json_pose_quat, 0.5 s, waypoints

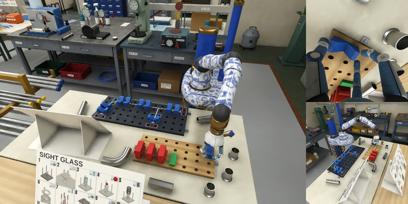R 657 94 49, 9 -1 -100, 100 1 9, 66, tips 0 -82 147, 18 10 147, -18 10 147. Base. Camera 1293 -19 818, -77 -21 -60, -26 97 -1
{"arm": {"position": [0.657, 0.094, 0.049], "rotation": [0.037, 0.705, 0.708, 0.027], "gripper": 0.066, "thumb": [0.000, -0.082, 0.147], "index": [0.018, 0.010, 0.147], "middle": [-0.018, 0.010, 0.147]}, "base": [0.000, 0.000, 0.000]}

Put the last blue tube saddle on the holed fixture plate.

{"arm": {"position": [0.657, 0.094, 0.043], "rotation": [0.038, 0.701, 0.711, 0.032], "gripper": 0.070, "thumb": [0.000, -0.087, 0.144], "middle": [-0.018, 0.011, 0.147]}}
